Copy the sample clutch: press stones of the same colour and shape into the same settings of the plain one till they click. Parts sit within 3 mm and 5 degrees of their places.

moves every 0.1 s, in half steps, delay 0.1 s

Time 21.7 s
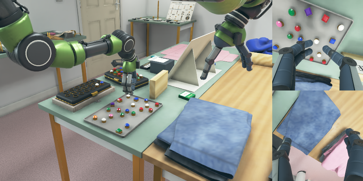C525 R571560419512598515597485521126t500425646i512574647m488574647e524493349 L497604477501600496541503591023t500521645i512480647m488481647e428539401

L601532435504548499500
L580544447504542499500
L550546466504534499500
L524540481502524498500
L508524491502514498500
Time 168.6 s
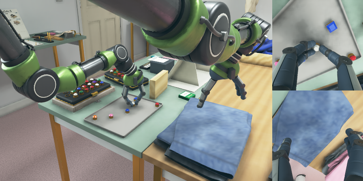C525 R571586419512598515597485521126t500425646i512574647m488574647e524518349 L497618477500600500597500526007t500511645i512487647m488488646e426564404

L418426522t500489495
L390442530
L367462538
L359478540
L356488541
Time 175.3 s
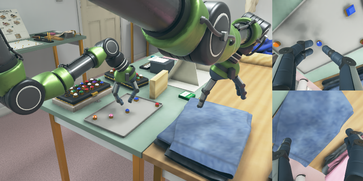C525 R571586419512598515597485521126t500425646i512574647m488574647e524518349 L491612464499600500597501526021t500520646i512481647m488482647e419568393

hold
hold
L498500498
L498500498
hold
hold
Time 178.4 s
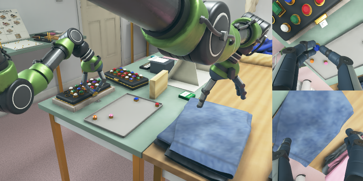C525 R571586419512598515597485520126t500425646i512574647m488574647e524518349 L451603479501600500597499526006t500512644i512487646m488490646e410569394

L361500551
L374500545
L394502539
L425510527
L452516516t500490496i500510496
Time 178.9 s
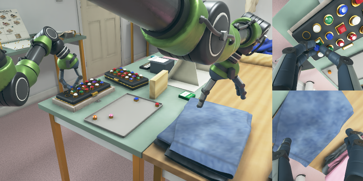C525 R571586419512598515597485521126t500425646i512574647m488574647e524517349 L424604490501600500597499526006t500512644i512487646m488490646e405567401

L476514507
hold
L496500497502500500500
hold
hold
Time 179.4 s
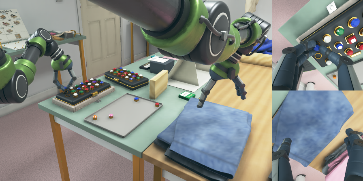C525 R571586419512598515597485520126t500425646i512574647m488574647e524517349 L418606492501600500597499526006t500512644i512487646m488490646e404567402

L500498498
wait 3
L502496498
hold
hold
L498498498
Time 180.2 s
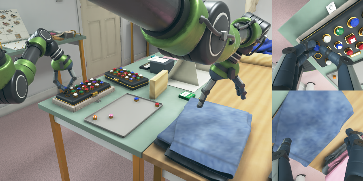C525 R571586419512598515597485520126t500425646i512574647m488574647e524517349 L418606492501600500597499526006t500512644i512487646m488490646e404567402

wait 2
L497502495
L497508493
L497512493
L497514495
L498512498
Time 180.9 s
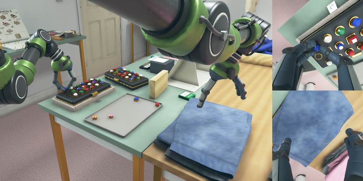C525 R571586419512598515597485520126t500425646i512574647m488574647e524517349 L418608492501600500597499526006t500512644i512487646m488490646e404567402

L498510498t500493498i500508497m500506498
L500504498t500498499i500503499m500502499
Lt500501500i500499500m500499500
L500500498t500502499i500497500m500497500
L500496498t500502499i500496500m500496500
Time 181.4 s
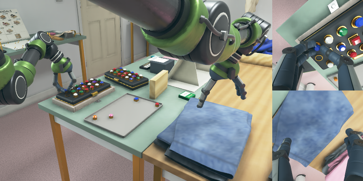C525 R571586419512598515597485520126t500425646i512574647m488574647e524517349 L418609492501600501597499526008t500514645i512487646m488490646e404567401

L498474498t500503500i500495501m500495501
L496454497500500502500
L479452494498500512500m500496500
L466472489494500521500m500497500
L468498489494500521500t500502501m500497500
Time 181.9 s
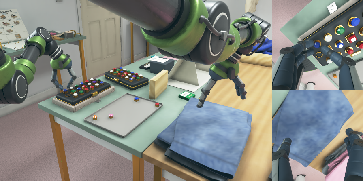C525 R571586419512598515597485521126t500425646i512574647m488574647e524517349 L416604491497600500597503526017t500517645i512483647m488484646e404566403

L481518492i500499500
L493530492
L500534492
L500530490
Lt500504501
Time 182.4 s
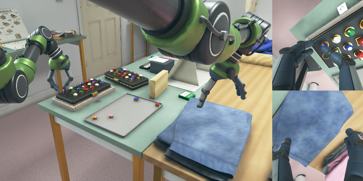C525 R571586419512598515597485520126t500425646i512574647m488574647e524517349 L413606490490599498596510526017t500516644i512482647m488482646e404566403

Lt500506503
Lt500507503
Lt500509504
Lt500510505
L495510495t500511505
L495488497t500511506
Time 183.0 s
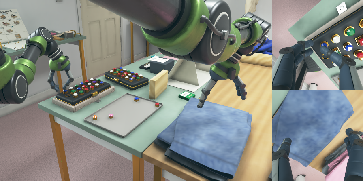C525 R571586418512598515597485520126t500425646i512574647m488574647e525517349 L413606490491600499596509526016t500515643i512482647m488482646e404567402

L513478497498500502500t500506503i500501500
L548478494t500499500i500504499m500504499
L586484487500500500500t500489496i500508498m500508498
L618490482500500498500t500485494i500511497m500511497
L635496479t500499501i500500501m500500501
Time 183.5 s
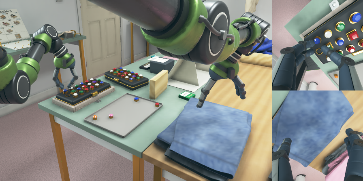C525 R571586419512598515597485521126t500425646i512574647m488574647e524517349 L421603489490599497596510526010t500514644i512486645m488487645e405567402

L643498481501500496500t500501501i500499501m500499501
L645500481503500495500t500506503i500495502m500495502
L645500479
L645498479501500494500t500503501
L644498477501500494500
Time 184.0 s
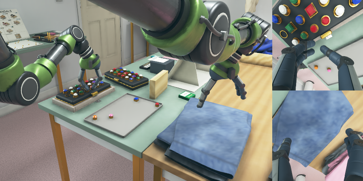C525 R571586419512598515597485521126t500425646i512574647m488574647e524517349 L451604486492600498596508526012t500515645i512486647m488486646e412567401

L643498479
L643500479501500494500
L645498479501500494500
L645498479501500494500
L645500479503500495500
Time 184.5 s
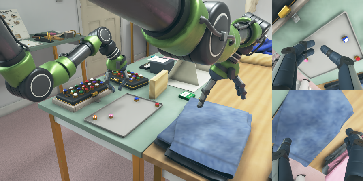C525 R571586419512598515597485520126t500425646i512574647m488574647e524518349 L484604482495600499596505526013t500516645i512485647m488485646e424563406

L645500479503500495500
L643506479
L643514479501500494500
L631526480
L608540484501500494500
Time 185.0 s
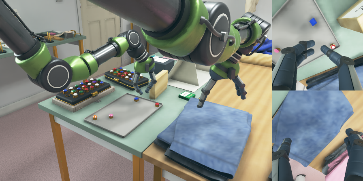C525 R571586419512598515597485520126t500425646i512574647m488574647e524518349 L514606478498600499597502526013t500516645i512485647m488485646e438557411

L576546487
L543544491
L519532496
hold
L500506498
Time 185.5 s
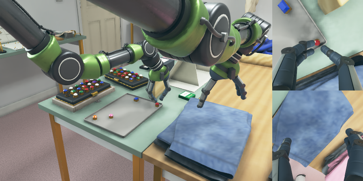C525 R571586419512598515597485520126t500425646i512574647m488574647e524518349 L525614477500600500597500526013t500516645i512485647m488485646e444553413

hold
hold
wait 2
L496498497
hold
hold
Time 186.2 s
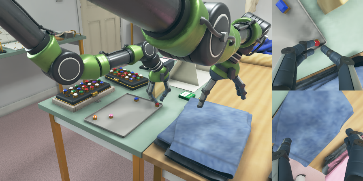C525 R571586419512598515597485520126t500425646i512574647m488574647e524518349 L525615476500600500597500526013t500516645i512485647m488485646e444554413

hold
L498508498
L499516496
L499520496
L498516498
L491508496
